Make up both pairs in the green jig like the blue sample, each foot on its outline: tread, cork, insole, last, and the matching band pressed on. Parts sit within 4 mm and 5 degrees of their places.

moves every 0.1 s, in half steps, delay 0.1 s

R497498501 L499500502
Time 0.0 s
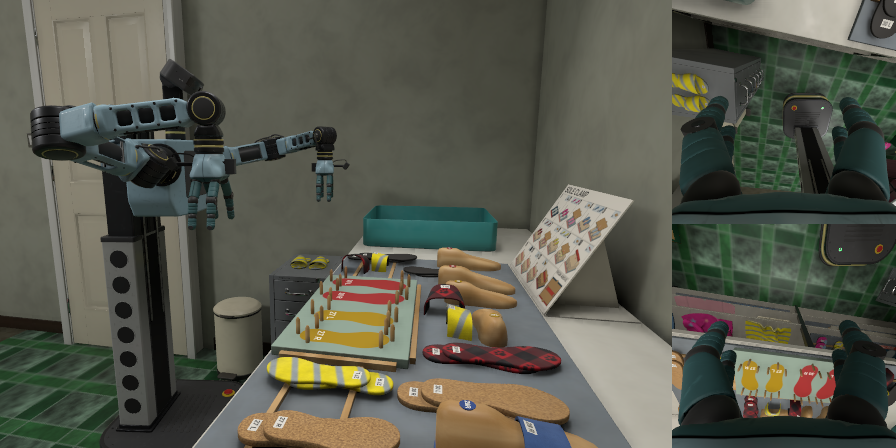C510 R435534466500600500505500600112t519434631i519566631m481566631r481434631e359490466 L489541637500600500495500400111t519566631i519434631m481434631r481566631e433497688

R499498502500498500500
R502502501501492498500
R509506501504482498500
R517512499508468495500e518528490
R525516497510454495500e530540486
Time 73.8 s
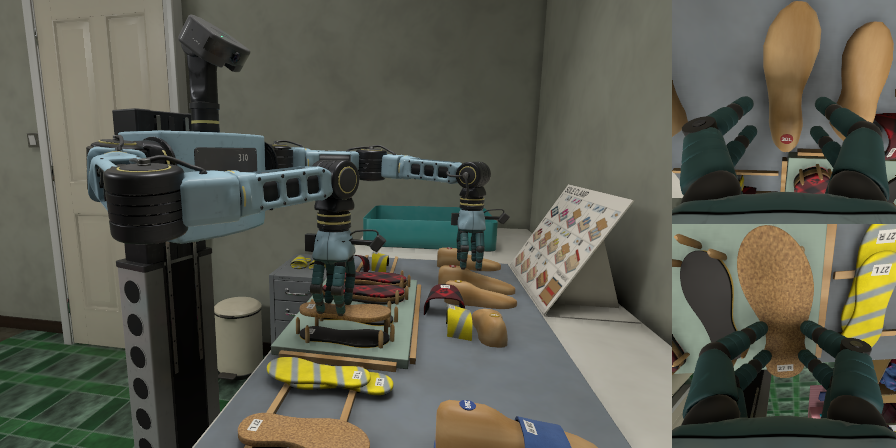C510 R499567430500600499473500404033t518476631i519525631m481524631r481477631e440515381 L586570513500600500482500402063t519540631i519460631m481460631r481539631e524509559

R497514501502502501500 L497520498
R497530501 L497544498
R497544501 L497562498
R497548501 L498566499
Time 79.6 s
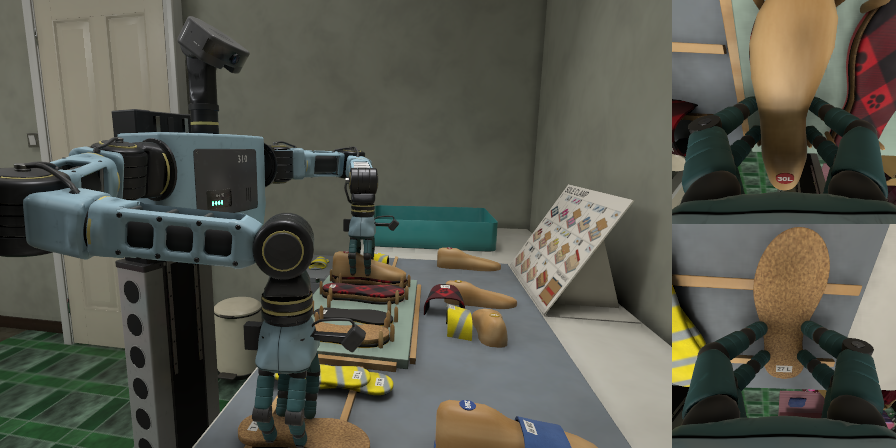C510 R486581366500600500484500401034t518476631i519526631m481523630r481476630e409516370 L516573511499600500482500402048t519532630i519467631m481468631r481532631e510509586

R497500501t500516494i500473490m500475490r500525490 L498426499
R497492501t500520492i500468486m500469486r500531486 L502402504i500498500m500497500r500503500
R499478506 L526398519
R501460517 L556412539502502501500t500505500i500496500m500495500r500505500
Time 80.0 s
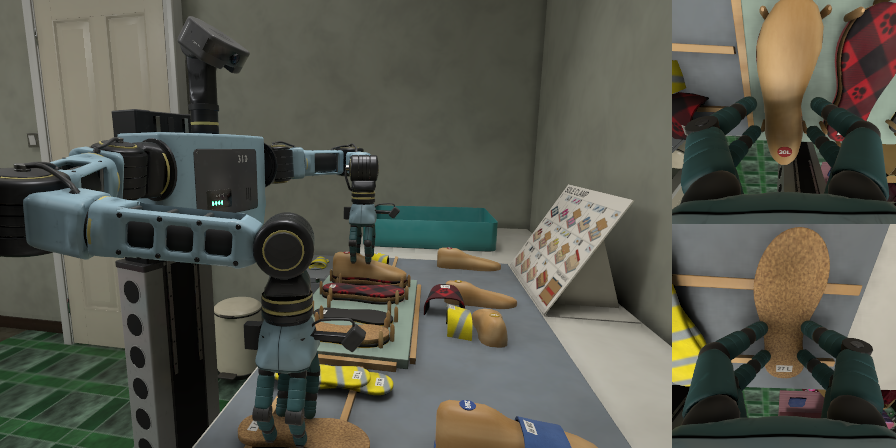C510 R485581366500600500484500401033t518476631i519525631m481523631r481476631e409516370 L517563511499600499482499402055t519535630i519464631m481465631r481535631e509507587

R508446547 L587446561
R516442580 L607480574500502500500
R523450615 L619504581500502500500
R528460637 L623516583501504498500t500500501
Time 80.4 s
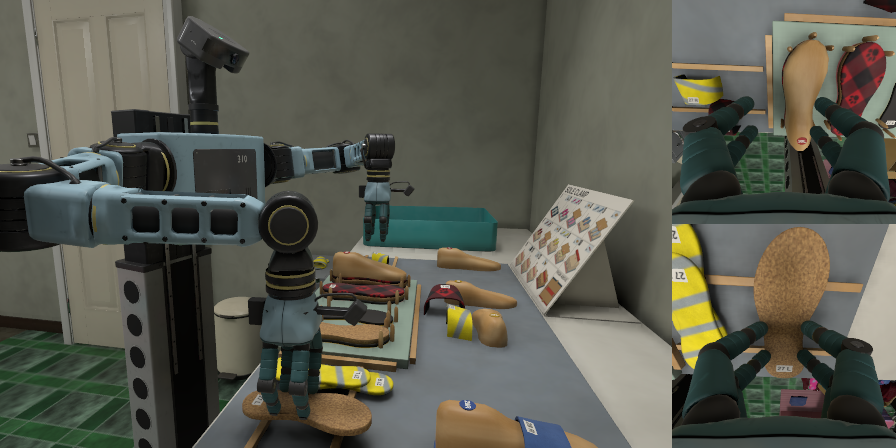C510 R487574372500600500484500401033t518476631i519525631m481523631r481476631e410514370 L529552518499600500481499402062t519540630i519461631m481461631r481539631e506506591

R528470649 L624520584
R530476653 L623522583
R529480654 L624524584502502497500e509498489
R529480654 L623524583e516498482
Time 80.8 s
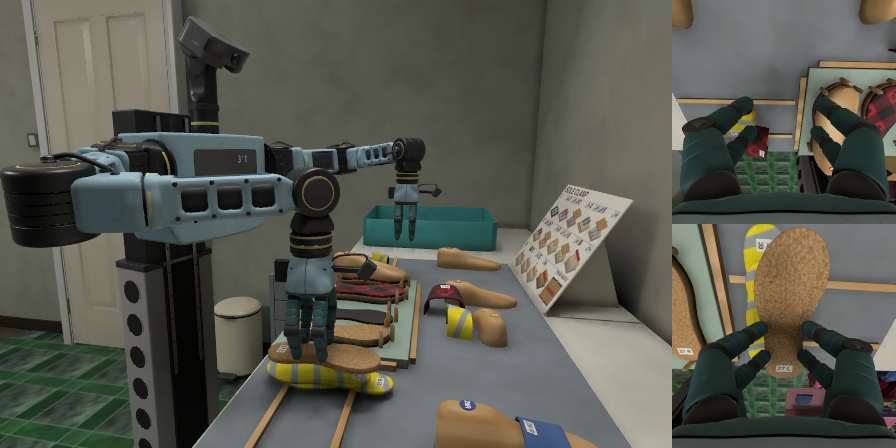C510 R492568395500600499484499401033t518476631i519525631m481523631r481476631e419514372 L549555531498600499479499402063t519540631i519460631m481460631r481540631e504507593

R529480654503500499500 L624524584502504497500e524494473
R529480654 L623522583
R527480653e601490560 L623520583
R528480652e599488568 L621522582500502496500
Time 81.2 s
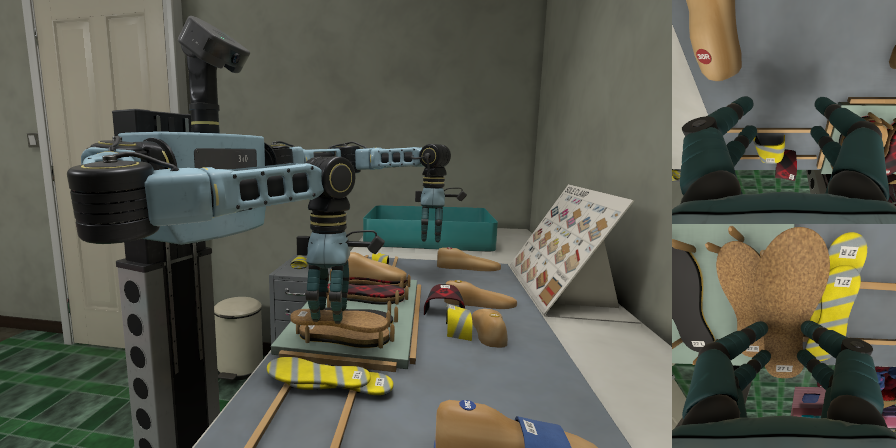C510 R497565421500600499484499401033t518476631i519525631m481523631r481476631e434514378 L570559545498600499478499402063t519540631i519460631m481460631r481540631e508506589

R526482643 L616522579
R524488632 L607522571
R519502606 L580528554503502495500
R512514576 L552536534
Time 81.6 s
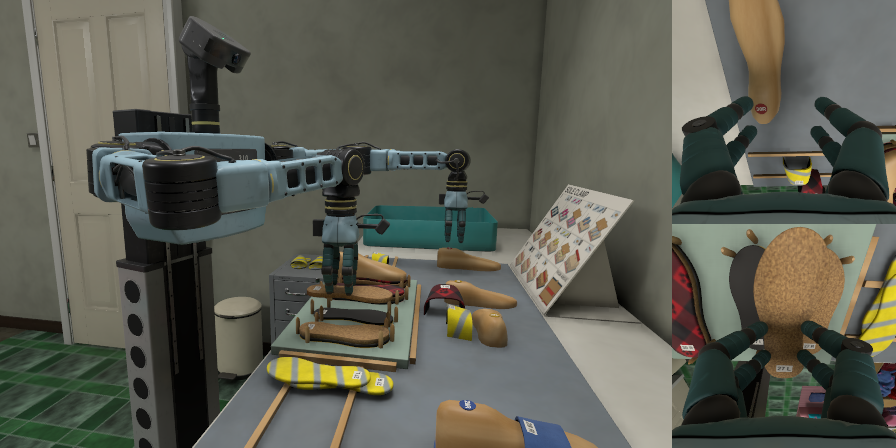C510 R502562445500600499484499401033t518476631i519525631m481523631r481476631e450512390 L590562558498600498477498403063t519540631i519460631m481460631r481540631e516507578

R504522543 L524534517
R499522521 L509528508
R499518506 L501518503
hold
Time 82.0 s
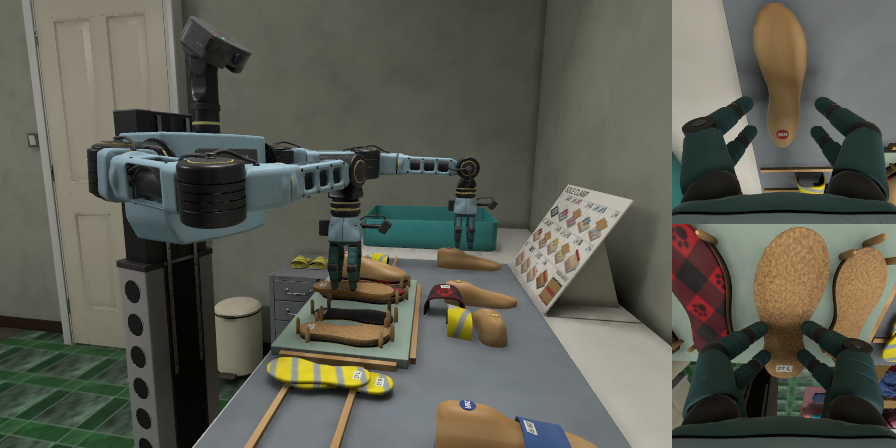C510 R504565455500600500484500401033t518476631i519525631m481523631r481476631e456514396 L597568562500600499476499403063t519540631i519460631m481460631r481540631e520509570

L498504499
hold
hold
hold
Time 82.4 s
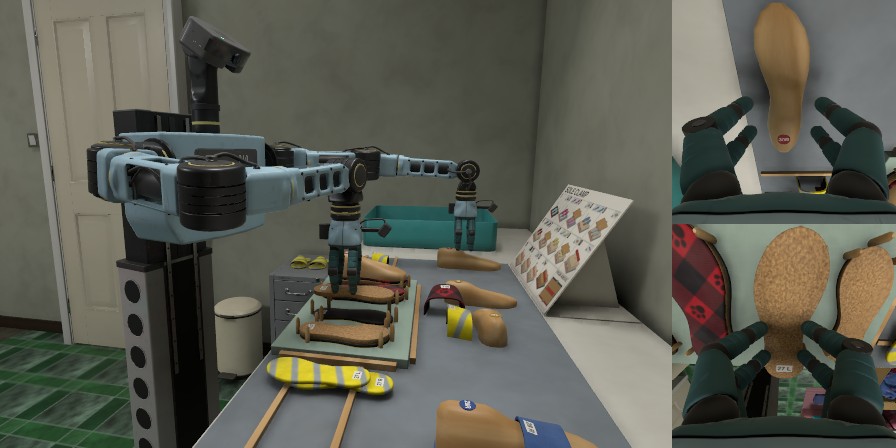C510 R504566455500600500484500401033t518476631i519525631m481523631r481476631e456514396 L597570563500600500476500403063t519540631i519460631m481460631r481540631e520509570

hold
hold
R497500498 L494496499
L493496496
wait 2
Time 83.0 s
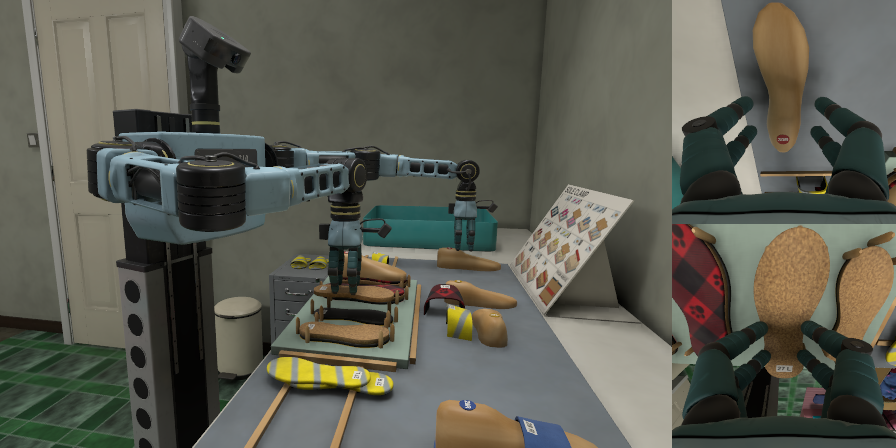C510 R504567455500600500484500401033t518476631i519525631m481523631r481476631e455514396 L597570562500600500476500403063t519540631i519460631m481460631r481540631e520509570

hold
R497516498500502500500 L494520499500502500500
R498532496 L494544499
R498546496 L494564499
R498548496 L494566499500502500500
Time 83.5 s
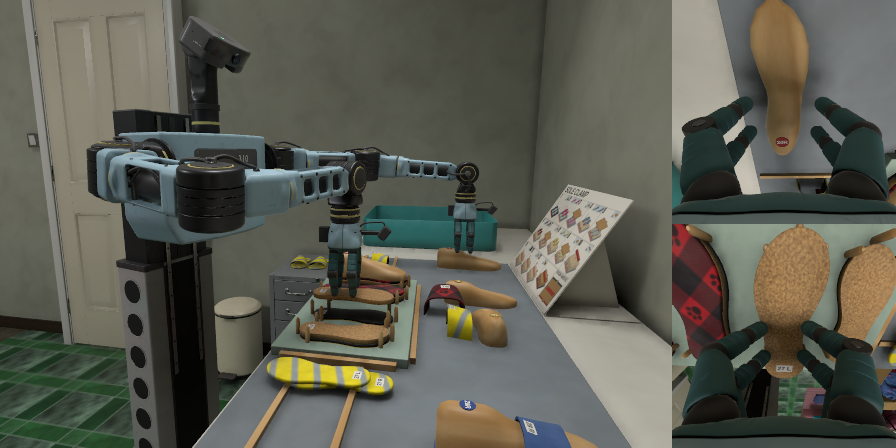C510 R504569455500600500484500401033t518476631i519525631m481523631r481476631e455515396 L597572562500600500476500403063t519540631i519460631m481460631r481540631e520510570

R497540498 L496554500
R497530498 L496536500t500495500i500506500m500506500r500494500
R496518500500500500500 L496518500t500489500i500512500m500512500r500488500
Rm500470487r500530487 Lt500488500i500512500m500512500r500488500
